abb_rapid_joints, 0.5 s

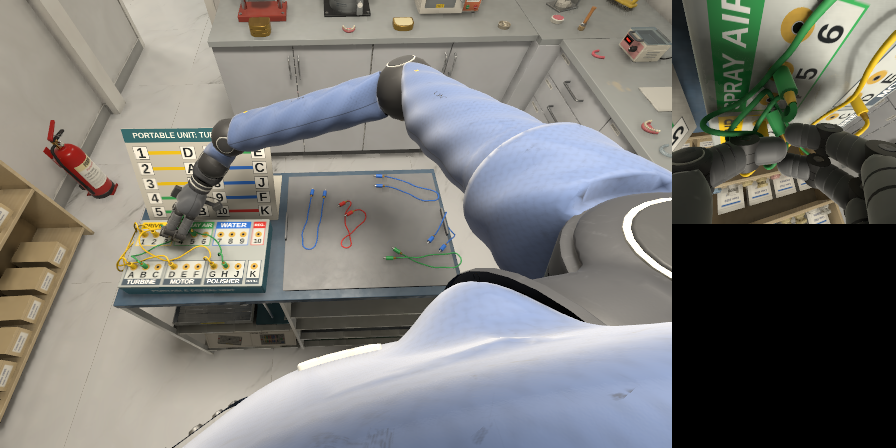R joints 68 21 -99 83 -32 12 -16, 747 206 99, -8 74 -67, -95 15 29, 0, tips 0 -9 160, 15 10 160, -15 5 161. Torso joints 919. Base. Head -25 58. Camera 121 -33 899, 47 -22 -85, -43 -90 0
MoveAbsJ [68.0,21.0,-99.2,83.1,-32.2,11.7,-15.8], vmax, fine, tool0;
g_MoveTo 0.0;
Set_thumb [0.0,-9.0,159.8];
Set_index [15.2,10.0,160.4];
Set_middle [-15.2,4.8,161.4];
Set_torso [918.9];
Set_base [0.0,0.0,0.0];
Set_head [-25.3,58.3];

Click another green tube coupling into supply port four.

MoveAbsJ [67.5,21.1,-99.4,82.8,-31.9,11.6,-16.3], vmax, fine, tool0;
g_MoveTo 0.2;
Set_thumb [0.0,-1.8,155.5];
Set_index [15.2,5.8,158.3];
Set_middle [-15.2,-2.0,158.2];
Set_base [0.0,-0.1,0.0];
Set_head [-25.2,58.2];
